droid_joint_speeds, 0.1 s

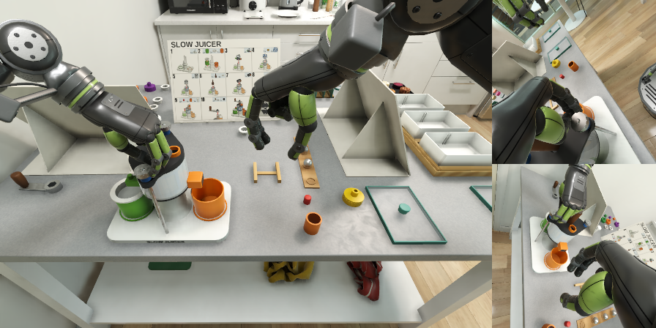R joints 100 36 -60 113 96 -86 27, 388 -47 1128, 0 -1 -100, 57 82 0, 35, tips 15 22 125, 24 72 126, 7 72 125, -10 40 66, -22 39 60. L joints 116 56 -103 99 133 -71 -51, 433 178 1039, 0 0 -100, 1 100 0, 0, tips 2 -55 113, 22 -58 124, 7 -58 124, -10 -43 56, -22 -42 51. Torso joints 361. Base. Head 0 41. Camera 110 -2 1337, 75 0 -66, 0 -100 0

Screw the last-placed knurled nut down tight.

[-0.01, 0.00, 0.00, -0.01, 0.00, 0.00, -0.02, 0.63, 0.000, 0.000, 0.000, 0.000, 0.000, 0.000, 0.000, 0.000, 0.000, 0.000, 0.000, 0.000, 0.000, 0.000, 0.000, -0.01, -0.02, 0.00, -0.02, 0.00, 0.00, -0.01, 1.00, -0.009, 0.005, 0.009, 0.000, 0.000, 0.000, 0.000, 0.000, 0.000, 0.000, 0.000, 0.000, 0.000, 0.000, 0.000, 0.000, 0.000, 0.000, 0.00, 0.00, 0.00]
